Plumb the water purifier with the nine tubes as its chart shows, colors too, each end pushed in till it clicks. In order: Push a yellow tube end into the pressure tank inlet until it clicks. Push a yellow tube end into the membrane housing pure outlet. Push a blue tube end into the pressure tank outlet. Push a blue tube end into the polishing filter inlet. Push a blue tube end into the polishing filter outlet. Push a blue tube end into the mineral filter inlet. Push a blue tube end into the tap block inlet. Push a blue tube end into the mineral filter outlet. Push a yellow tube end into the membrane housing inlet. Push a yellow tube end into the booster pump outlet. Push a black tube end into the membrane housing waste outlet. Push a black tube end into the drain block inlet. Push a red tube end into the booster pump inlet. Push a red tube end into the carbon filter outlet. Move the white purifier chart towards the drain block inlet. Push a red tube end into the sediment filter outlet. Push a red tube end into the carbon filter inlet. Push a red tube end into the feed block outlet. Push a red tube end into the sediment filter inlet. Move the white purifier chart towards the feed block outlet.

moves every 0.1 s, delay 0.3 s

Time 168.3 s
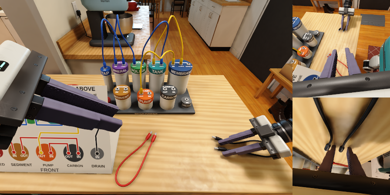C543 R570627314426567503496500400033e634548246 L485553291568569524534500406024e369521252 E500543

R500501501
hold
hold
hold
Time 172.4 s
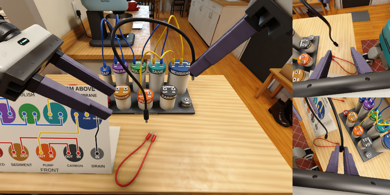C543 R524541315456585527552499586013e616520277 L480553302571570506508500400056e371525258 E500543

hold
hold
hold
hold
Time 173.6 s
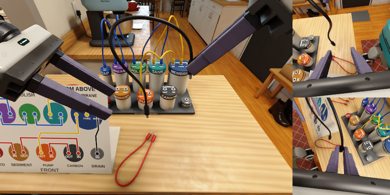C543 R523540315453584526549500587013e616522277 L480553302571570506508500400056e371525258 E500543

hold
hold
hold
hold
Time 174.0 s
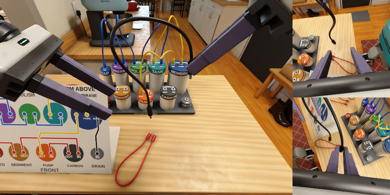C543 R523540315453584526549500587013e616522277 L480553302571570506508500400056e371525258 E500543

hold
hold
hold
hold
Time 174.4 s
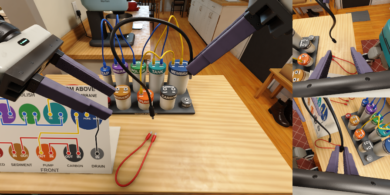C543 R523540315453584526549500587013e616522277 L480553302571570506508500400056e371525258 E500543

hold
hold
hold
hold
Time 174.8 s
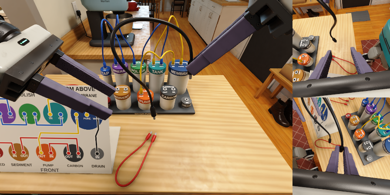C543 R523540315453584526549500587013e616522277 L480553302571570506508500400056e371525258 E500543

hold
hold
hold
hold
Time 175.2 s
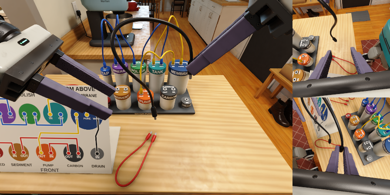C543 R523540315453584526549500587013e616522277 L480553302571570506508500400056e371525258 E500543

hold
hold
L507506503498498498486
L515513505494495495500
L523521508491493493500
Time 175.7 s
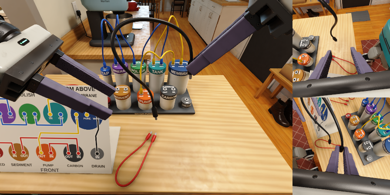C543 R523540315453584526549500587013e616522277 L480553302571570506508500400056e371525258 E500543

L527525511490491492500
L529525511491490492500e508506515
L528522510493491493500e509503515
L526515508496495495500e513501518
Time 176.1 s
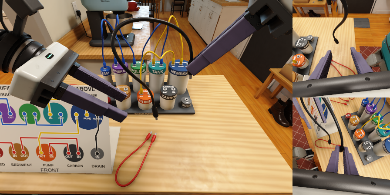C543 R523540315453584526549500587013e616522277 L489562305577563505517487402042e373529264 E500543

L524509507
L519506505
L513504503
L506502501500499500500
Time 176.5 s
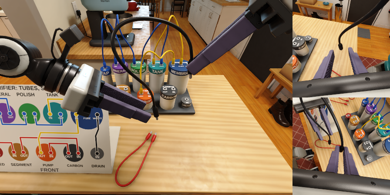C543 R523540315453584526549500587013e616522277 L500568309581558507524478405042e377529270 E500543

hold
hold
L500500501500500500460
L500500501500500500460
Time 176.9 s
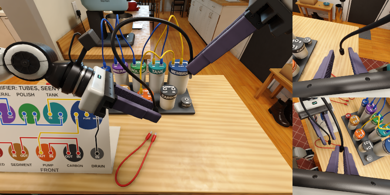C543 R523540315453584526549500587013e616522277 L505570310581558507524478406042e381528275 E500543

L500500500500500500460
L500500499500500500464
hold
hold
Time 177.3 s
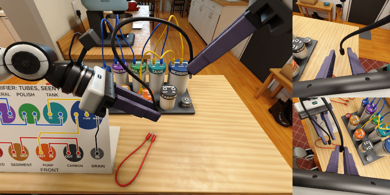C543 R523540315453584526549500587013e616522277 L504570310581558508524478406015e381528275 E500543

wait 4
R503503508 L504503494501498500500
R507506518501501500500 L509507488501496501500
R511510527501502501500 L515511489501494502500
R513512533501502502500 L519514492501492502500e521468511
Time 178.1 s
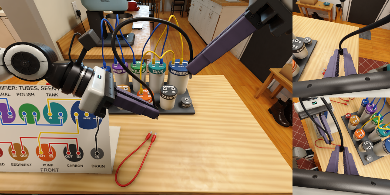C543 R523540315453584526549500587013e616522277 L505570310581558508524478406013e381528275 E500543

R515514538501502502500 L522516500502491502500e529473517
R517516543502503502500 L526518516502490503500
R518517548502503502500 L529521531501489503500
R520519550502503502500e497509505 L531522539502488503500
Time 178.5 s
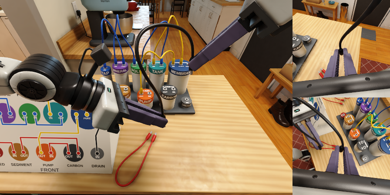C543 R527544326453584528550500586013e616526278 L511575306579559516533480408013e386520278 E500543

R520519550502503502500e495508507 L531522542502487503500
R519517550503504502500e492509510 L531521542502487502500
R519518550503504502500e491508510 L530521542502487503500
R519518550503503502500 L527521544502487503500
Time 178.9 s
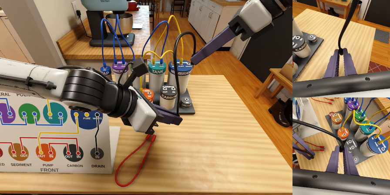C543 R534552346451582530553501585013e616531279 L523584317572563529548485414013e402521290 E500543

R520517550503503502500 L524518546501487503500
R519518550502503501500 L518515549501488503500e540509507
R518517550502503501500 L513512552501488504500e539505504
R516517548503504502500 L510511552501487504500e540507502
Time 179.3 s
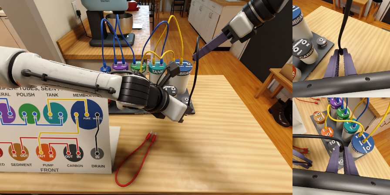C543 R543560369450579535557500582013e611535284 L536593335562565543564489424013e422530300 E500543

R511517543503504502500 L509512546500487504500
R503516533503503501500 L508513536500488503500
R495513523502503501500 L505513526501489503500
R492509513502503501500 L502511516501491503500
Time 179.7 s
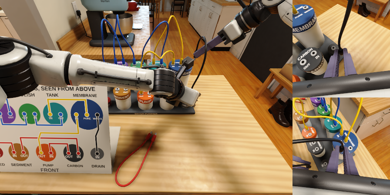C543 R551568390449577538560500580013e599537293 L543599357550568554577494436013e440533302 E500543

R494506506 L501507509500494501500
R498503502
hold
hold
